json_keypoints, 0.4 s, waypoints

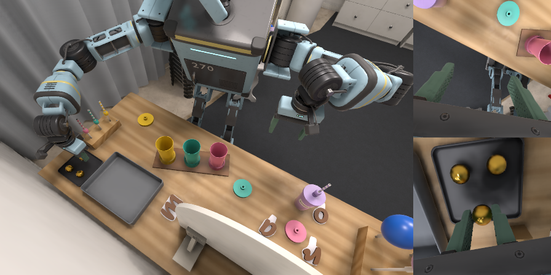R 572 -412 55, 0 -1 -100, -15 -99 0, 28. L 388 300 292, 0 0 -100, 0 -100 0, 80. Base. Camera 814 147 814, -53 -12 -84, -28 96 4
{"right": {"points": [571.6, -411.4, 175.3, 575.7, -388.4, 55.2, 568.5, -435.8, 55.4]}, "left": {"points": [388.3, 300.1, 411.9, 388.1, 250.5, 291.8, 388.2, 350.2, 292.0]}, "base": [0.0, 0.0, 0.000]}

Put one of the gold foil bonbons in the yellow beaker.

{"right": {"points": [523.5, -284.1, 265.1, 527.5, -262.0, 145.0, 520.5, -307.8, 145.3]}, "left": {"points": [388.1, 300.3, 411.8, 388.0, 250.6, 291.7, 388.0, 350.4, 291.9]}, "base": [0.0, 0.1, 0.000]}
